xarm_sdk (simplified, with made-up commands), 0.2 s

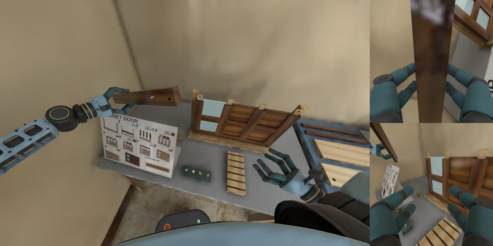R 272 -340 1020, 89 44 -10, 44 -90 -7, 60, tips 19 -38 131, 19 38 131, -19 38 131, -19 -38 131. L 592 170 1119, 62 -75 -20, -47 -15 -87, 42, tips 18 28 130, 19 -30 131, -19 -30 131, -19 28 130. Base. Camera 129 -12 1465, 63 -10 -77, -16 -99 0
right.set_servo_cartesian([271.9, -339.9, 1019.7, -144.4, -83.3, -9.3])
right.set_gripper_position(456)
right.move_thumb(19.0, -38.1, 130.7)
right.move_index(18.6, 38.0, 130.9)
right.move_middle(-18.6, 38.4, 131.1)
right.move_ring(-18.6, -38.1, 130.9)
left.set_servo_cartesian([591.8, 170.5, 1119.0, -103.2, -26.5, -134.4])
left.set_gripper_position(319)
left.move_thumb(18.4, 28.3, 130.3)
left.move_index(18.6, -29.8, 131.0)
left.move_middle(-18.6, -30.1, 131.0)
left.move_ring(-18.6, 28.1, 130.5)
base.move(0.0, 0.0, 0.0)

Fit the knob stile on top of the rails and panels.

right.set_servo_cartesian([271.3, -340.0, 1019.9, -144.2, -83.3, -9.5])
right.set_gripper_position(459)
right.move_thumb(18.9, -38.7, 131.4)
right.move_index(18.6, 38.1, 130.9)
right.move_middle(-18.6, 39.1, 131.0)
right.move_ring(-18.6, -38.8, 130.8)
left.set_servo_cartesian([591.4, 141.3, 1118.6, -101.5, -25.4, -135.7])
left.set_gripper_position(208)
left.move_thumb(18.5, 2.1, 121.3)
left.move_index(18.6, 12.9, 110.4)
left.move_middle(-18.6, 13.8, 109.0)
left.move_ring(-18.6, -11.5, 111.7)
base.move(-0.1, -0.1, 0.0)
